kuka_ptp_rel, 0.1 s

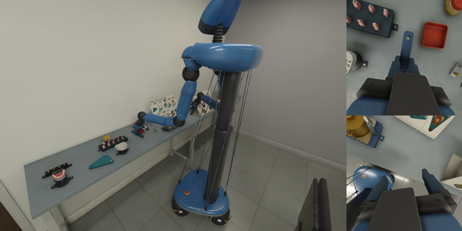R joints 2 -29 137 0 -82 -36, 345 -223 1018, 42 -1 -91, 51 -83 24, 94. L joints 26 5 91 9 -73 -24, 523 390 933, 42 3 -91, 5 -100 0, 25. Torso joints 832. Base. Camera -468 996 1622, 61 -68 -41, -74 -67 1

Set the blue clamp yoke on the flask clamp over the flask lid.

L: PTP_REL {A1 0.01, A2 -0.07, A3 0.05, A4 0.28, A5 0.08, A6 -0.26}
L: GRIP(15.5)
